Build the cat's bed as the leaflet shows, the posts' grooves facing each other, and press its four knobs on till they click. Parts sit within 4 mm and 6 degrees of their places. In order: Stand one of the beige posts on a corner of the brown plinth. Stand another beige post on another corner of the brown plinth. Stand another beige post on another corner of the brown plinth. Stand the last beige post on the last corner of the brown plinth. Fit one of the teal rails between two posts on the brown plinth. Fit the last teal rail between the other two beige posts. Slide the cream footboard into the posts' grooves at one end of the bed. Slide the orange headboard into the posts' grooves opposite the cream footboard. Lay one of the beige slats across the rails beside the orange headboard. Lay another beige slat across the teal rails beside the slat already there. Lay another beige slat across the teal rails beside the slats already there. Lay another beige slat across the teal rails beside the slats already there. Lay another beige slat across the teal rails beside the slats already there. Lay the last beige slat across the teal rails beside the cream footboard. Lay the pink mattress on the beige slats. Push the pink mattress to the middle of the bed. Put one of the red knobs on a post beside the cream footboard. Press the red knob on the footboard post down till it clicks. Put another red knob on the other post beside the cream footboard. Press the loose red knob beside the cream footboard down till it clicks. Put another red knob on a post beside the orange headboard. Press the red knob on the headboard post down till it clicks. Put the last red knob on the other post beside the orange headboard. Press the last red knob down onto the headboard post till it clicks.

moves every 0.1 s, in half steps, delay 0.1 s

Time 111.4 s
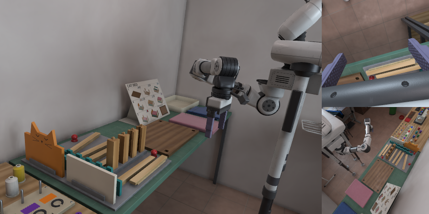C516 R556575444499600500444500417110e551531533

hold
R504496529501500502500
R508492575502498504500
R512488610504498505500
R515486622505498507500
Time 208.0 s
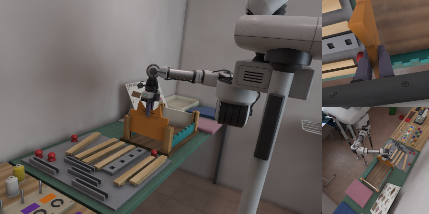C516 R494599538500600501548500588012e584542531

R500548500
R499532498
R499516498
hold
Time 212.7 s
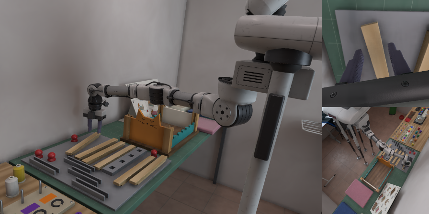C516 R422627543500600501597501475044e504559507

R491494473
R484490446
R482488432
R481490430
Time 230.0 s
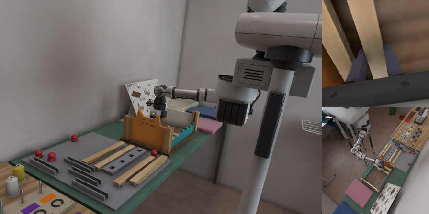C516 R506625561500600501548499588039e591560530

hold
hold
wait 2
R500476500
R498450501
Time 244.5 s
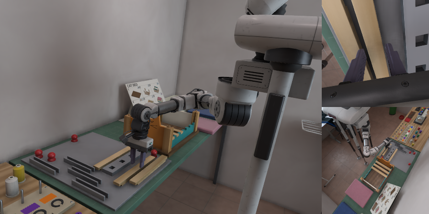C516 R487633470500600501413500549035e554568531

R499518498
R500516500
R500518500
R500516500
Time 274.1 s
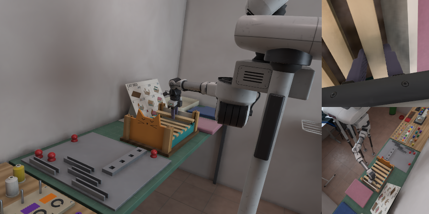C516 R534619611510598518547480586029e586555531

R500510500
R499504498
R498502496
R499504498498500501500
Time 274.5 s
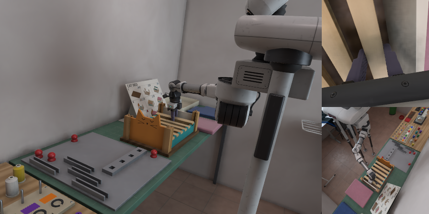C516 R533621610510598518547480586029e586555531

R500508500490500507500
R500510500481500512500
R499512498477500512500
R500510500481500510500
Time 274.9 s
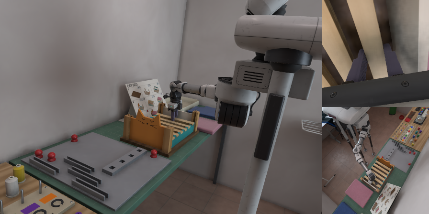C516 R533623610504600508548491587029e582558532

R498504501490500507500
hold
hold
R500500500500500500511
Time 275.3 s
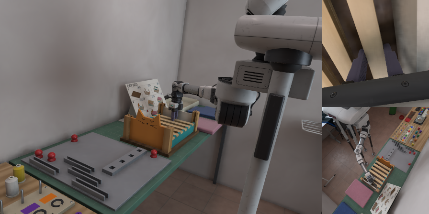C516 R533624610500600501548499588029e580559532

hold
hold
hold
hold
hold
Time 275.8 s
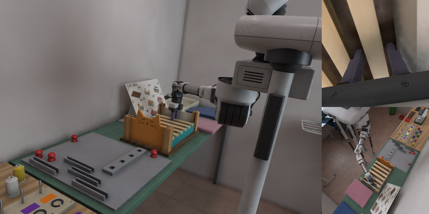C516 R533624610500600501548499588040e580559532

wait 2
R501476502
R501448502
R500418500
R502402499
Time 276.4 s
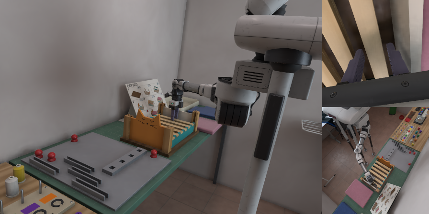C516 R533617610500600501548499588040e580554532

R503408501
R500426500
R498458501
R500486500
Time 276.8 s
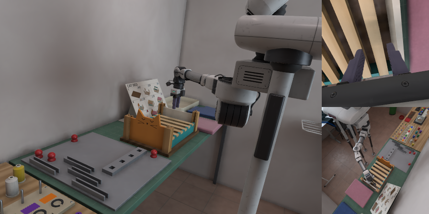C516 R533598610500600501548499588040e580546532

hold
hold
B500499499
B498498494
B496497483
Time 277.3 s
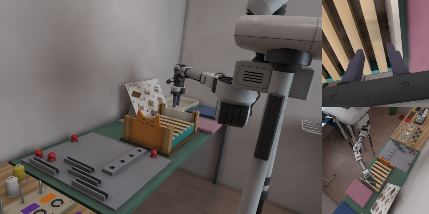C516 R535598611500600501549499587040e581546533

B492495470
B489493459
B486491449
B485490440
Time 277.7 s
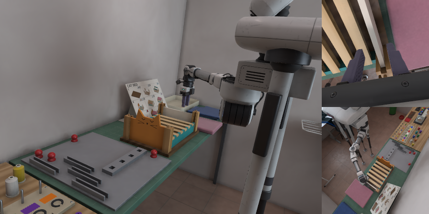C516 R558598618500600501557499582040e600546537

B483489434
B481488429
B480488426
B480488426
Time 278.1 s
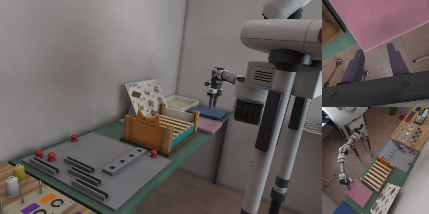C516 R611598627500600501572499569040e636546538

B481488428
B482489432
B484490437
B486491445
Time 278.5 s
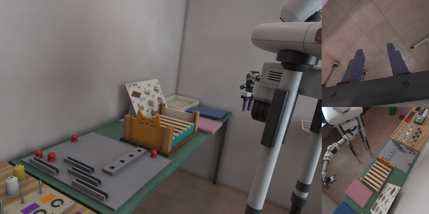C516 R666598624500600501585499552040e671546532

B488492454
B491493465
B494496476
B497498488
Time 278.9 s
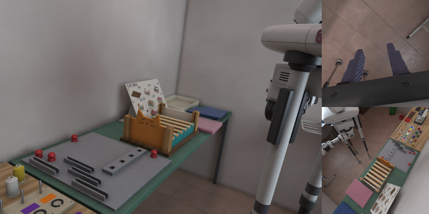C516 R699598617500600501591499540040e689546526

hold
hold
hold
hold
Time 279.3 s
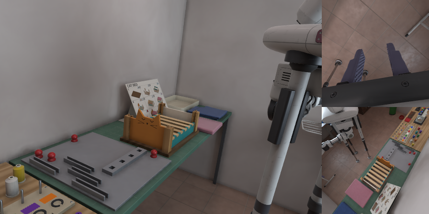C516 R702598616501600501592499539040e690546526

R490526507506500504530
R478554514512500508500
R468572518514500512500
R459578517514502513500
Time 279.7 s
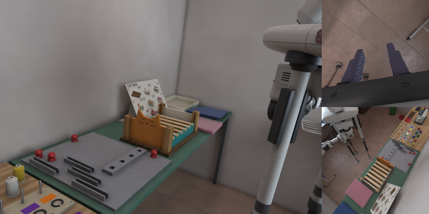C516 R699605618497600506592501539040e692552524

R448584516518504516500
R438588513519504520500
R426588510522506526500
R413588504521508530500
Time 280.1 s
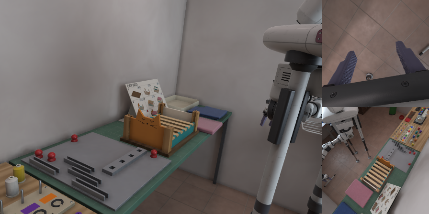C516 R687624621484597519592508538070e696566518

R402582498521510534500
R391574494522512536500
R382562487522516543500
R373550482520520548500
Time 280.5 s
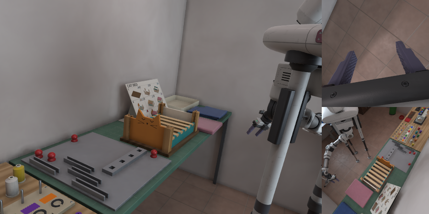C516 R664642621462585537591526533070e697586508

R368534476518524553500
R366516470515526557500
R369496467515530561500e450614419
R377478465512532564500e435612414
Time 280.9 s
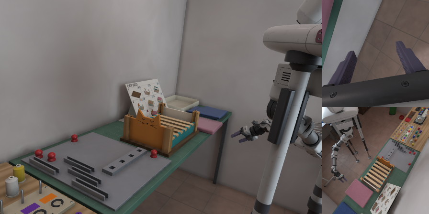C516 R636648615441559555579558522070e690610492

R391462464508534566500
R406452464505534563500
R425444467503534559500
R441442469502532556500
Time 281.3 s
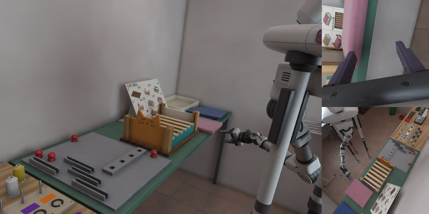C516 R613640607438525574547588509070e673629474

R456444469498528551500
R469446472496526547500
R479452476497524540500
R486460482497520534500
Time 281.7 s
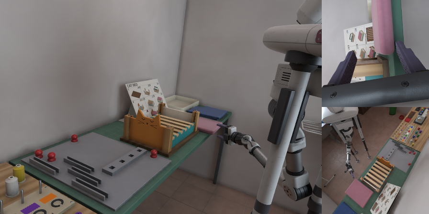C516 R604628600450505587512599501070e653639461

R493476490498510520500
hold
hold
R500502500500500500500
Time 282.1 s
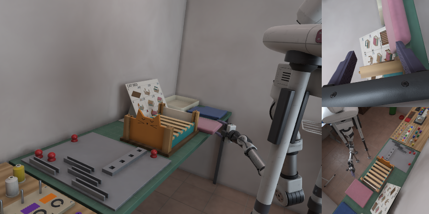C516 R603624598456500590500600500070e649640459

hold
R500506500500500500490
R499532503
R495556509499500498500
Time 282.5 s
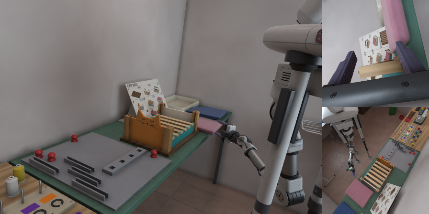C516 R603627598456500590500600500070e650640459

R493562518
R488552527
R483534531e505498537
R484516533e489502535
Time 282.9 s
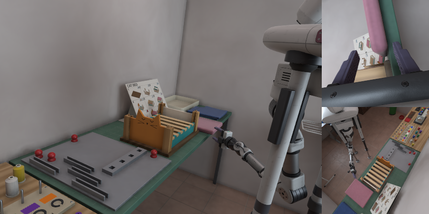C516 R600637603456500590501600500060e654639465

R484504535e477506532
R485502532
R491502519
R498500505
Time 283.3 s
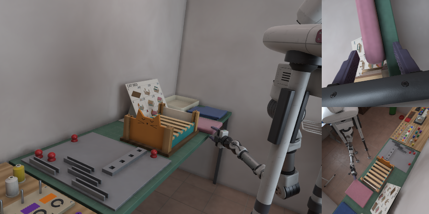C516 R597638610456500590501600500060e650639471

hold
R500498500500500500460
R500500500500500500460
R500500500500500500460
hold
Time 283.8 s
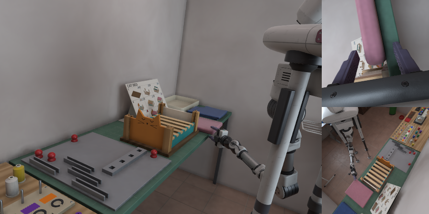C516 R597638610456500590501600500060e650640471

R500500500500500500460
R500500500500500500460
R500502500500500500468
hold
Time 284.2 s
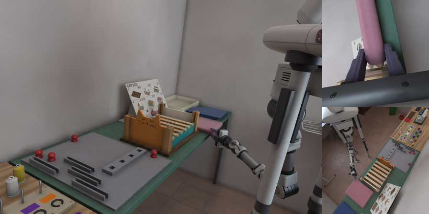C516 R597638610456500590501600500032e650640471

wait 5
Re512496503
Re519494505
R502492499e510498502
R502474499500500500500e485504495
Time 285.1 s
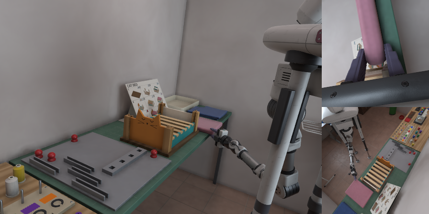C516 R597637610456501590501600500032e652639472

R500444500e459510491
R500418500e452510499
R497404499e454510504
R497410499
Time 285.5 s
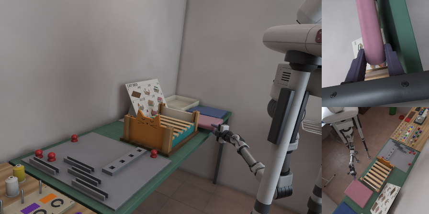C516 R598626610456504590503600497032e639642471

R497422499
R499426498e497498519
R500412500505500502500e549490534
R498396501505496502500
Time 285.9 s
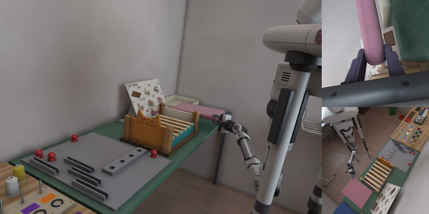C516 R597609610456504590502600497032e637642476

R486398497506484504500
R475420493506472504500
R467456488505462502500
R463484485505456502500e596448537
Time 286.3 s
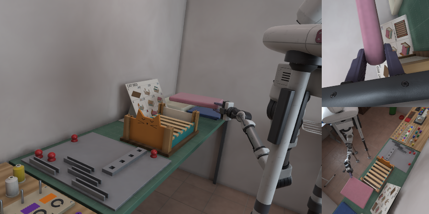C516 R593590608442503581502600498032e658633489

R463498483503454503500
R464502483501454502500
R464504483501454502500
R464502481502452504500
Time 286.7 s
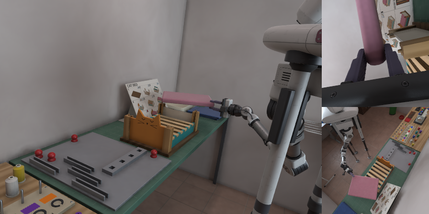C516 R585589604415503553503600499032e673621500

R465500480502452504500
R465498480502454504500
R467498479500454504500
R467498479500452504500
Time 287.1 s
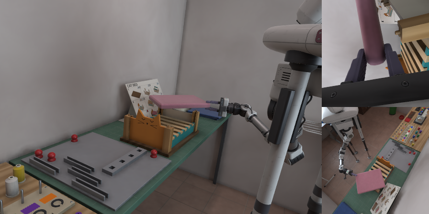C516 R577589600401503516503600500032e670614513

R469498478500452504500
R469500478500454504500
R472500479500454504500
R474502480500456504500
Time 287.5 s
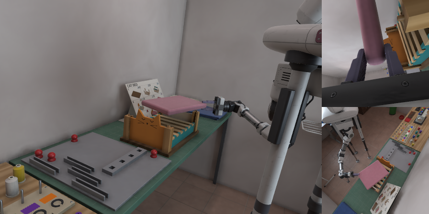C516 R570590595403503477502600501032e661604528

R481518486499468503500
R488532492497482503500
R494524496
hold
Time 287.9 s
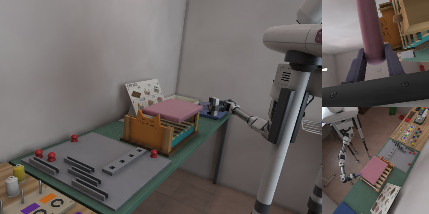C516 R567594592410503456502600501032e654600534

hold
R502496499498500505500
R500502500
R501522502497500508500
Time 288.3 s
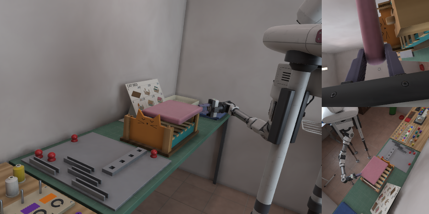C516 R567595592410502456502600501032e654601534

R503544501495500509500
R502556499
R499560498498500505500
R499558498
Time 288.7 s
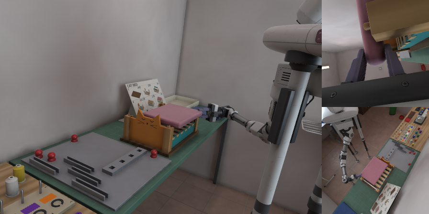C516 R567605592410500456500600500032e651604533

R500552500
R500540500
R500528500
R500512500
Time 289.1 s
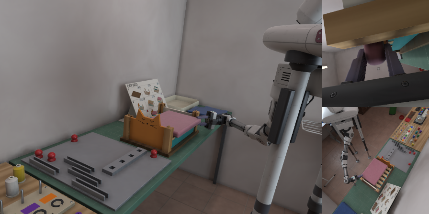C516 R567616592410499456499600500032e648606533

hold
hold
R499500498500500500523
hold
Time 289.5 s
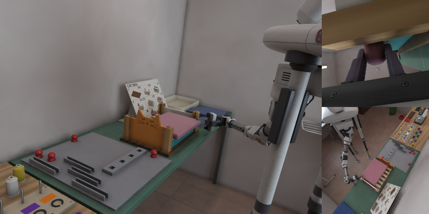C516 R567617592410500456499600501032e648606533

hold
hold
R500500500
hold
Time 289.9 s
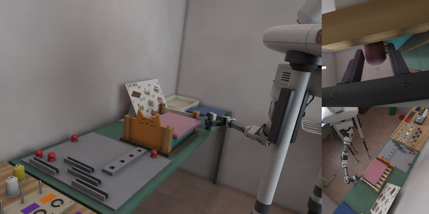C516 R567617592410500456499600501054e648606533

R506500504
R530500513
R551498522500500500535
R554496520501498497500
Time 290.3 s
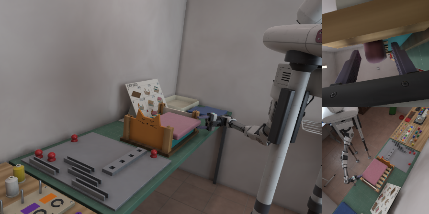C516 R571617594410499456499600501055e649604534

R542494506503496492500
R522482469510490478500
R503468431521484463500
R491458413530478453500
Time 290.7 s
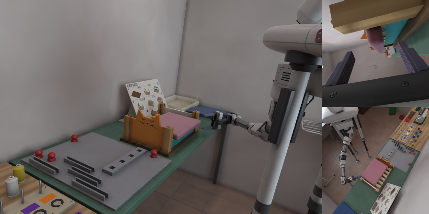C516 R579614591413512452511599506090e658601532

R483454409534476447500
R475452415538474447500
R468450425543474447500
R459448439544474449500
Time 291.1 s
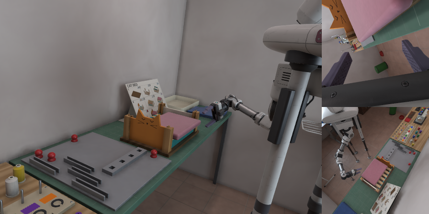C516 R574604573436556448543583537090e667588535

R449448452545474453500
R439448465548474456500
R432446477551474457500
R422444490550474459500
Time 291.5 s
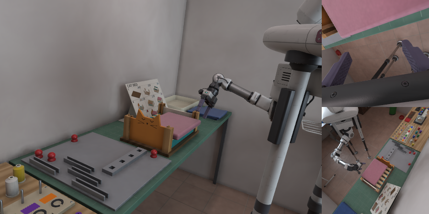C516 R563593563472590466556544570090e656562548

R419446499548476464500
R431456506541482474500e404394515
R449470507530486483500e435416501
R474484505515494494500
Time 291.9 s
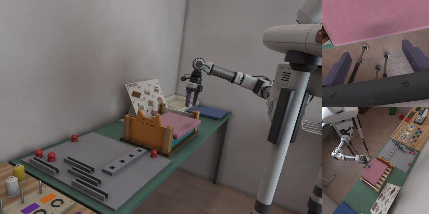C516 R547582563498600496550505587090e635540552

R492496501504498498500
hold
hold
hold
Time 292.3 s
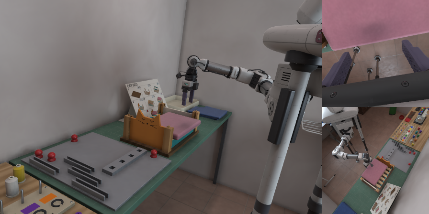C516 R545581563500600500548500588090e633538552

hold
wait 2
R518534490
R535570481
R544588477502500499500
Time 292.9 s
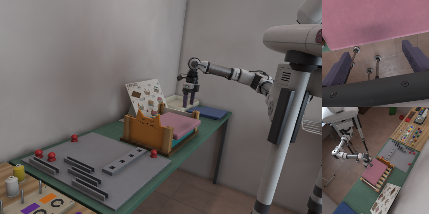C516 R549588561500600500548500588090e638542552

R546594474
R544594475
R537590480
R522582486
